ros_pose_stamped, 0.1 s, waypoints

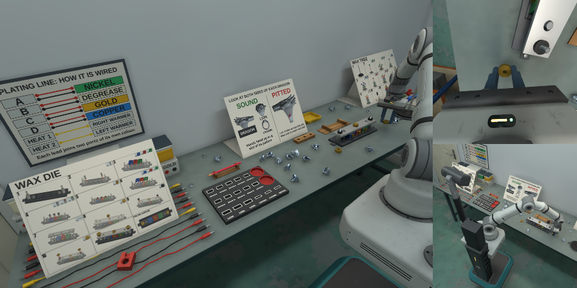R 376 -548 50, 0 0 -100, 98 18 0, 27. Base. Camera -67 761 670, 72 -44 -53, -57 -82 -9
pose: {position: {x: 0.3761, y: -0.5477, z: 0.0499}, orientation: {x: 0.642, y: 0.767, z: -0.001, w: 0.000}}
gripper: {position: 0.0270}
base: {forward: 0.0000, left: 0.0000, turn_left: 0.000}

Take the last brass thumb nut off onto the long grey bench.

pose: {position: {x: 0.3705, y: -0.5539, z: 0.0261}, orientation: {x: 0.647, y: 0.762, z: -0.003, w: 0.003}}
gripper: {position: 0.0187}
base: {forward: 0.0001, left: 0.0000, turn_left: 0.000}
